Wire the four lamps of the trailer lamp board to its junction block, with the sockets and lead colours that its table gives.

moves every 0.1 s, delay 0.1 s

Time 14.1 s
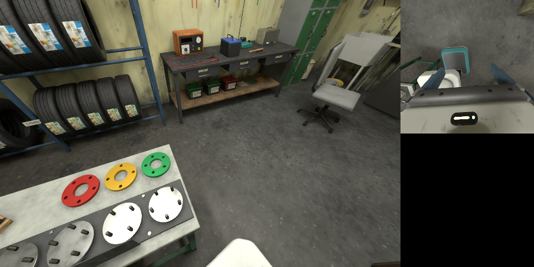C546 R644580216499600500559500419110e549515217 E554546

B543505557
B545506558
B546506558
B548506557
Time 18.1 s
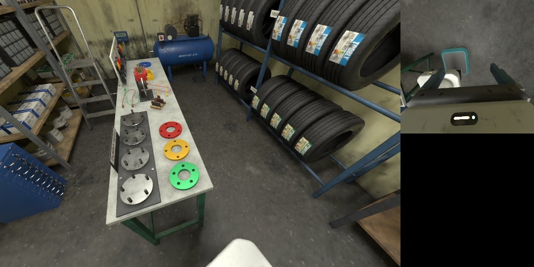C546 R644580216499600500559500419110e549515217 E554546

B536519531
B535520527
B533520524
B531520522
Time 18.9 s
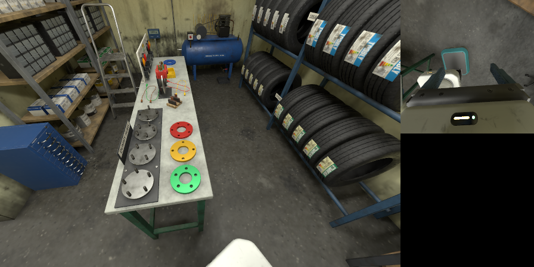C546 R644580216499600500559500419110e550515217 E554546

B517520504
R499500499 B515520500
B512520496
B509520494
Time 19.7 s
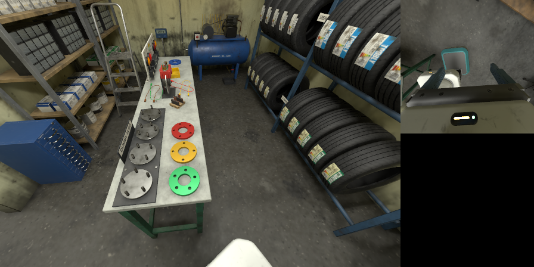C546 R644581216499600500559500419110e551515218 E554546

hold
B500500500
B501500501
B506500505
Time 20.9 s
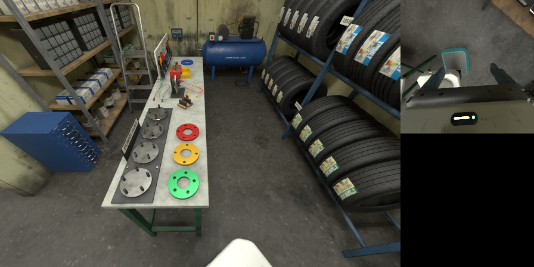C546 R644581216500600500559500419110e549515217 E554546

B543501550
B546502555
B549502559
B551503564
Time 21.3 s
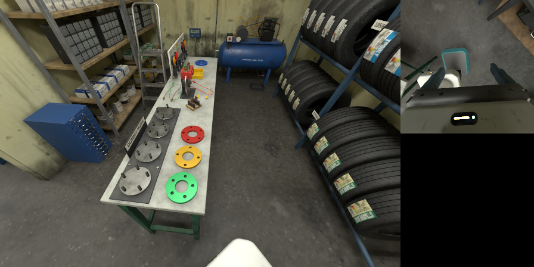C546 R644581216499600500559500419110e549515216 E554546

R500500500 B554504568
B556505570
B556504570
B557505572
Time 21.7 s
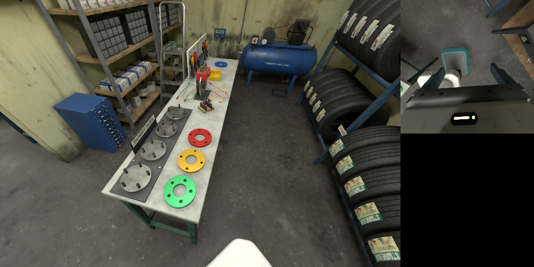C546 R644581216499600499559500419110e548515216 E554546

B558507572
B558507570
B557507567
B558509562
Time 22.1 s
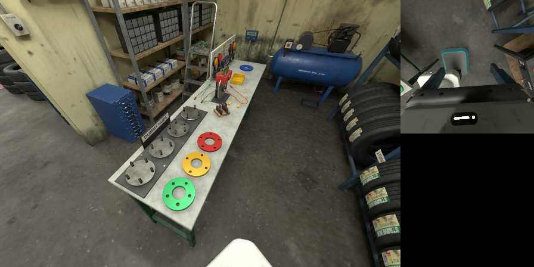C546 R644581216499600500559500419110e548515217 E554546

B556508558
B553508554
B552510549
B549510548
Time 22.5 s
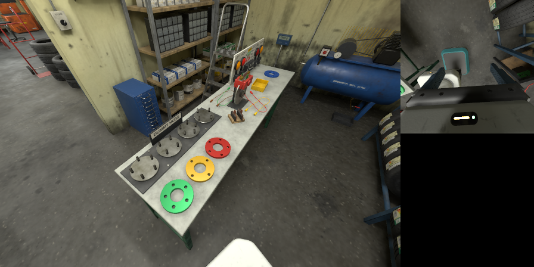C546 R644581216499600500559500419110e548515217 E554546

B546510546
B544512542
B541512539
B536511534
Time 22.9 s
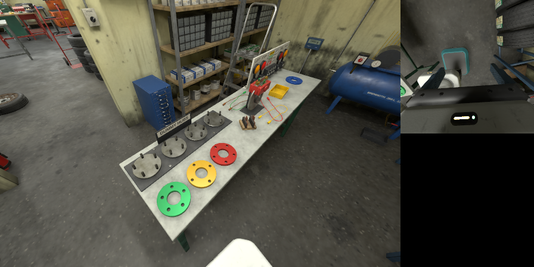C546 R644581216499600499559500419110e549515216 E554546

B532512529
B527513526
B523513522
B519513515
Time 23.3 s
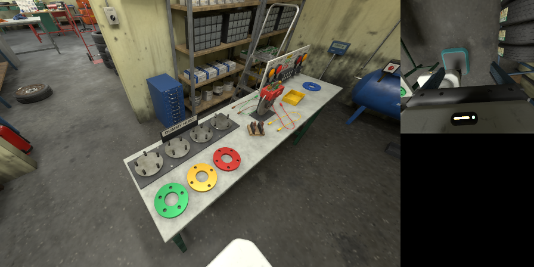C546 R644581216499600499559500419110e549515217 E554546

R500500499 B515514509
B511514503
B507514499
hold
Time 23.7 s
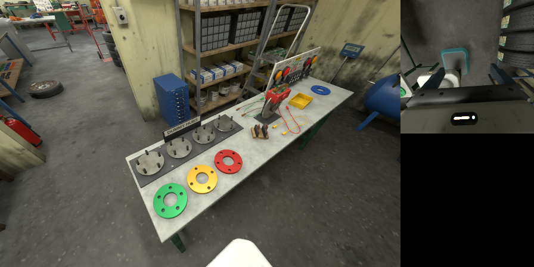C546 R644581216499600499559500419110e550515218 E554546

B502514497
B504514498
B507514498
B510514498
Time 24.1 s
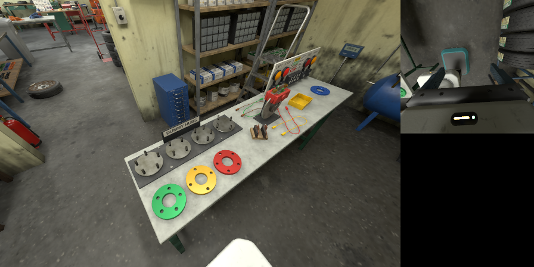C546 R644581216499600500559500419110e550515218 E554546

B513514496
B516514493
R500500500 B520514490
B523513486
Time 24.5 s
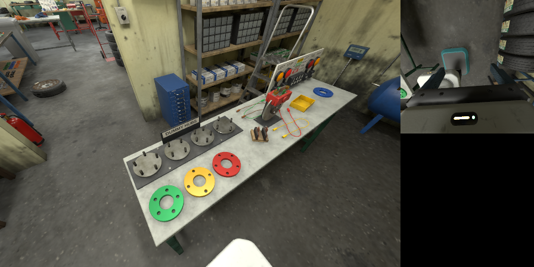C546 R644581216500600500559500419110e550515218 E554546

B525513484
B528512483
B531512483
B533511482
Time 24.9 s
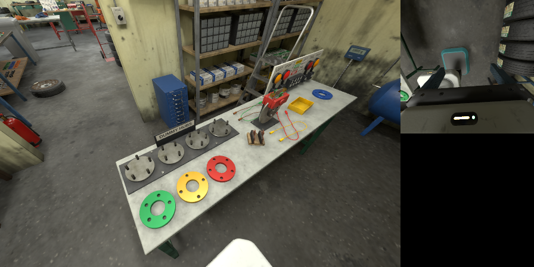C546 R644581216500600500559500419110e549515217 E554546

B536511482
B539510482
B541509482
B543509482
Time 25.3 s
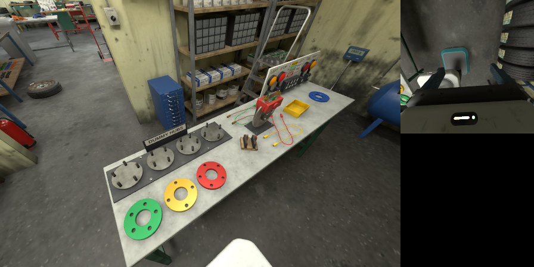C546 R644581216499600500559500419110e549515217 E554546

B545508482
B547507482
B549507482
B551506482
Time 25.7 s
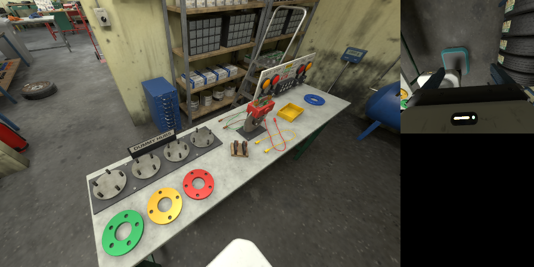C546 R644581216499600500559500419110e549515217 E554546

B552505482
B554505482
B555504482
B556503482
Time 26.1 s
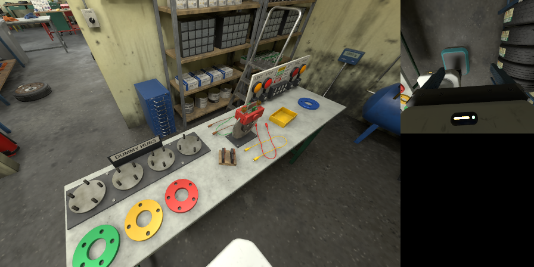C546 R644581216500600500559500419110e548515216 E554546

B557502482
B559501482
B559501482
B560500482
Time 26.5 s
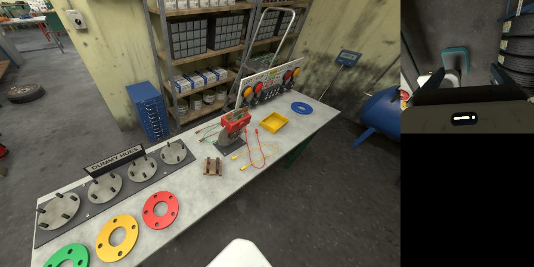C546 R644581216499600500559500419110e548515216 E554546

B560499482
B560498483
B560498485
B561497487
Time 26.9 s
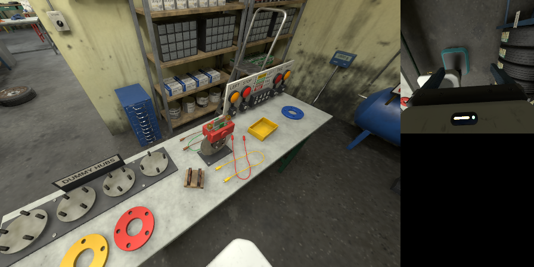C546 R644581216499600500559500419110e548515216 E554546

B561497488
B560496491
B559496493
B559496497
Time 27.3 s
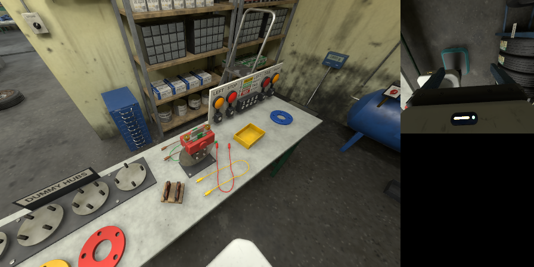C546 R644581216499600500559500419110e548515216 E554546

B558496499
B557497502
B556497504
B555497505
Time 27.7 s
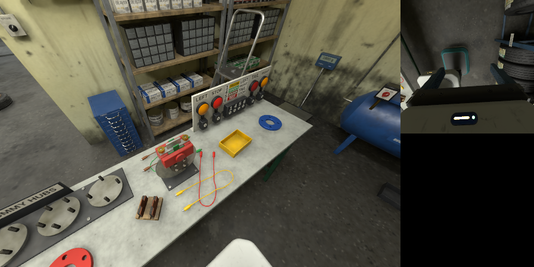C546 R644581216499600500559500419110e548515216 E554546

B554497506
B553498506
B551498506
B548498506
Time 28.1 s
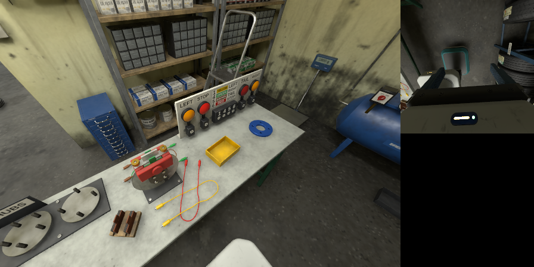C546 R644581216499600500559500419110e548515216 E554546

B546498507
B545498508
B543499509
B541499509
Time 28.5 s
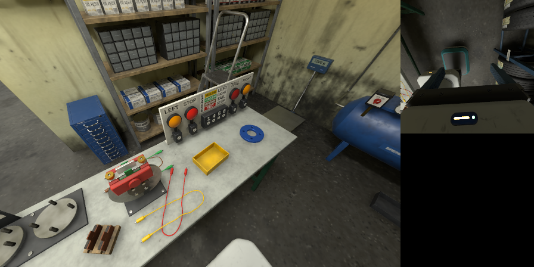C546 R644581216499600500559500419110e549515217 E554546

B538499509
B535499509
B533500509
B531500509
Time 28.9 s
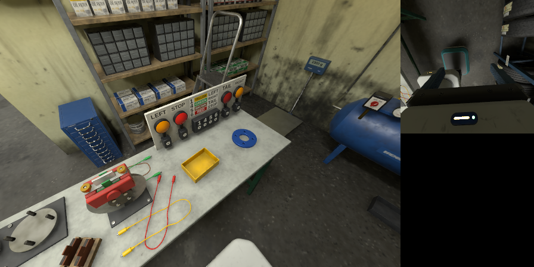C546 R644581216499600500559500419110e549515217 E554546

B528500509
B525500509
B522500509
B519500509
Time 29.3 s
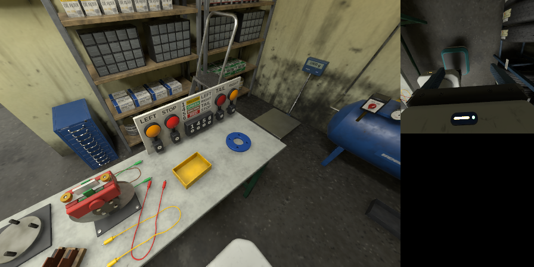C546 R644581216499600500559500419110e550515217 E554546

B517500509
B514501509
B510501509
B507501508
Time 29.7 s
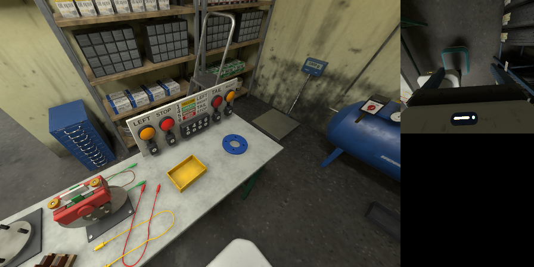C546 R644581216499600500559500419110e550515218 E554546

B505501506
hold
hold
hold
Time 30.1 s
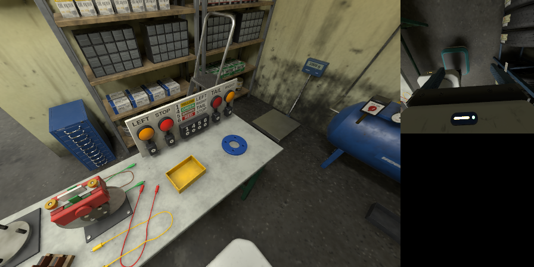C546 R644581216499600500559500419110e550515218 E554546

hold
hold
B500500501
B500500506
B500500515
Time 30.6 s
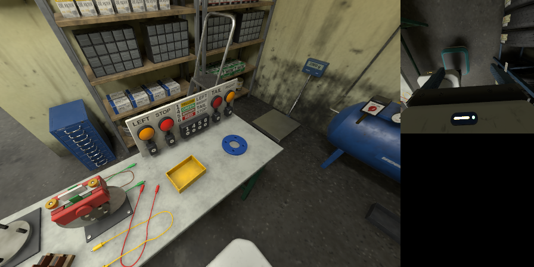C546 R644581216499600500559500419110e551515218 E554546

B500500527
B500500539
R500500501 B500500552
B500500564
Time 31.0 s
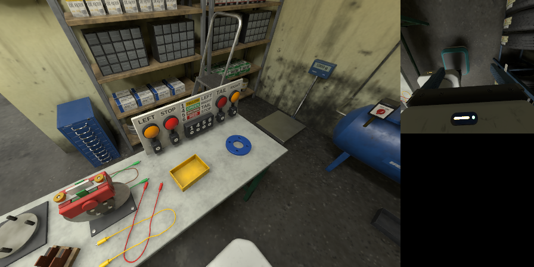C546 R644581216499600500559500419110e551515218 E554546

R500500501 B500500576
R500500501 B501500585
B501501595
R500500501 B501500604
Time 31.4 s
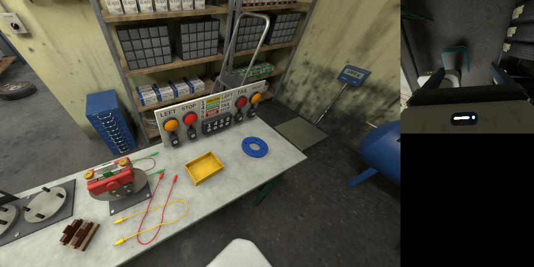C546 R644581216499600500559500419110e551515218 E554546

B500500611
R499500499500499500500 B501502615
B501502618
B499500619
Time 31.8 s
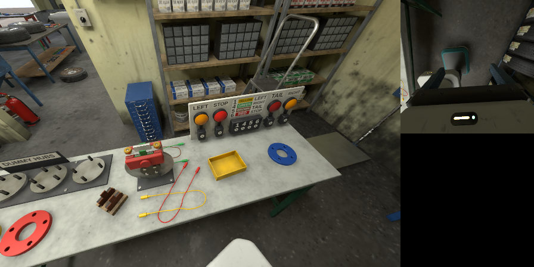C546 R644581216499600500559500419110e551515219 E554546

B500503616
B501505610
R501500503 B499501604
B501504600
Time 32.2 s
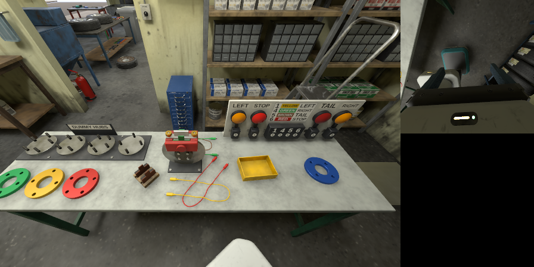C547 R644581216499600499559499420110e550515216 E554546

B502506592
B498501580
B499503574
B499506565
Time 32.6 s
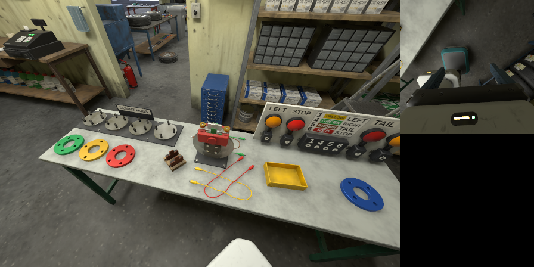C546 R644581217499600500559500420110e551515219 E554546

B497503558
R499500493 B498505550
R500500500500501500500 B499506539
B499505526
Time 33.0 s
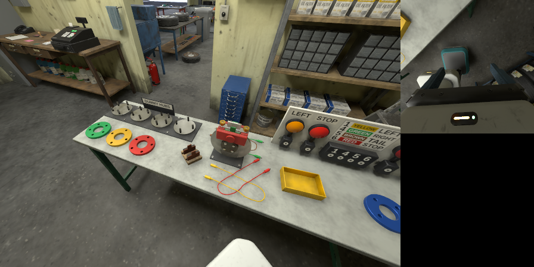C546 R644581216499600500559500420110e551515219 E554546

B499505519
B501505520
B505505532
B509506546
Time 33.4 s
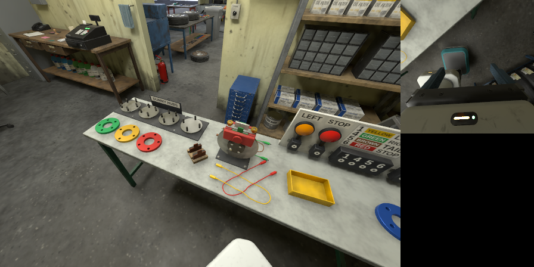C546 R644581216499600499559500419110e551515218 E554546

B512505558
R500500501 B514505569
B517506577
B518506582
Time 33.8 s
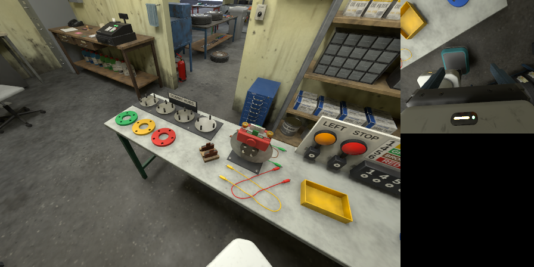C546 R644581216499600500559500419110e551515219 E554546

B516504580
B515506578
B514508567
B509506556
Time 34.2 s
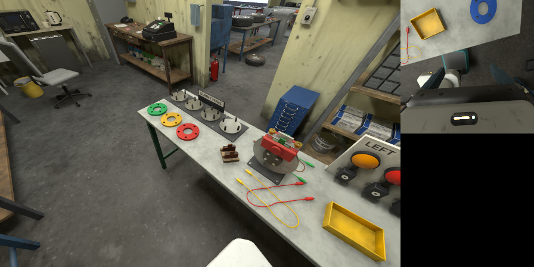C546 R644581216499600500559500419110e551515219 E554546

B506507544
B503509527
hold
R500500496
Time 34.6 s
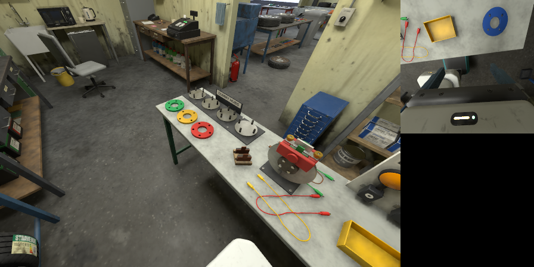C546 R644581216499600499559500419110e551515217 E554546

hold
hold
hold
hold
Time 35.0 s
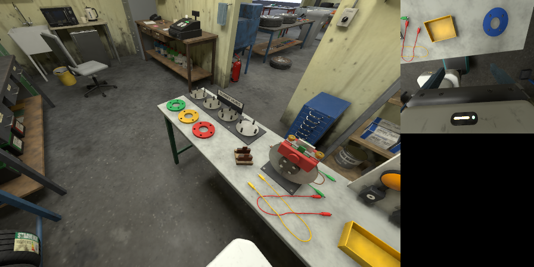C546 R644581216499600499559500419110e551515218 E554546

hold
hold
B500500500
E488500
E464501
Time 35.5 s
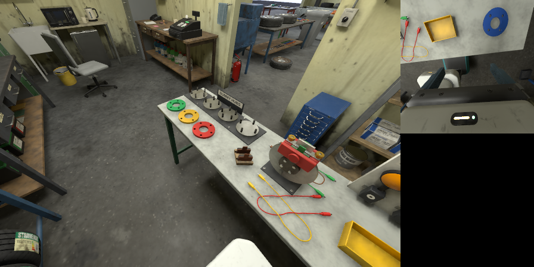C546 R644581216499600499559500419110e551515218 E554546

E431503
E399505
E373506
E358507
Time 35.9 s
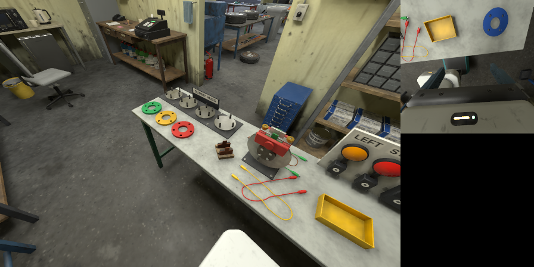C547 R643580250499600499576500435110e552515231 E541546

E355507
E365506
E387505
E418504
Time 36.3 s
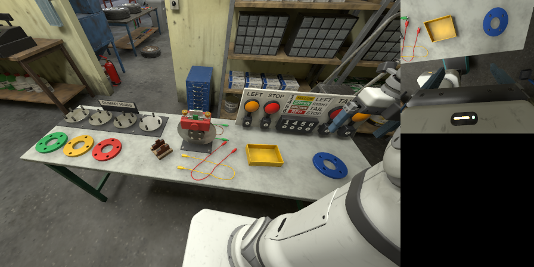C548 R605580329500600499600500490110e541514261 E506548

hold
hold
hold
hold
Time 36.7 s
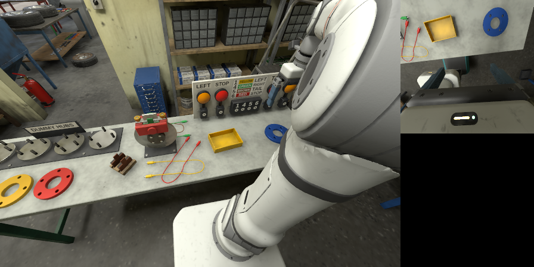C549 R573580354500600499598500518110e531514272 E490549

hold
hold
hold
R495504501501501500500
R489509502502502500492
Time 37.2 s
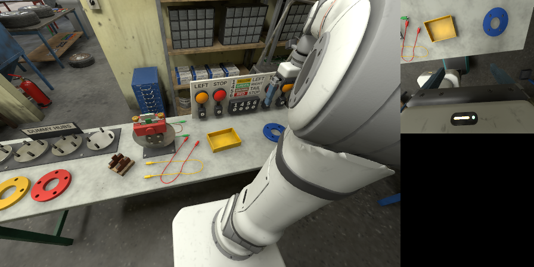C549 R572580355500600499598500518110e531514272 E490549

R480516504503504501500
R472523506504506501483
R464531507505508501500
R458535508506509501491
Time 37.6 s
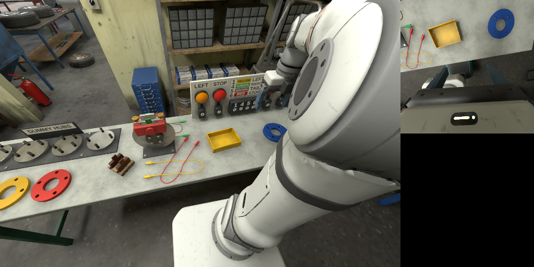C549 R562588357500600504599500511093e529514269 E490549

R456537509506509501500
R456537509506509500491
R456537509507510500500
R455537509507510500490
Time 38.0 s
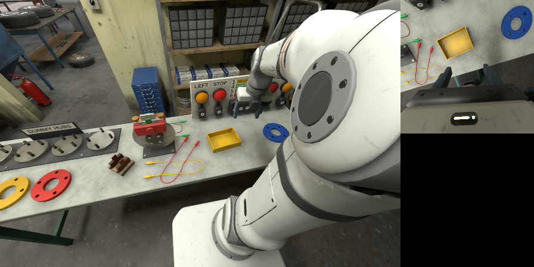C549 R544604361501599513600499497076e529514266 E490549

R455537509507510500500
R456537509507509500490
R456537509507509500500
R456537509506509500491
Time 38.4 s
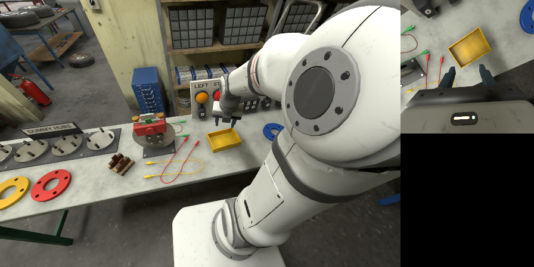C549 R525620365505597523599499483057e530514271 E490549

R456538509506510499500
R457538509507510499493
R459537508506508499500
R464535508505507499497
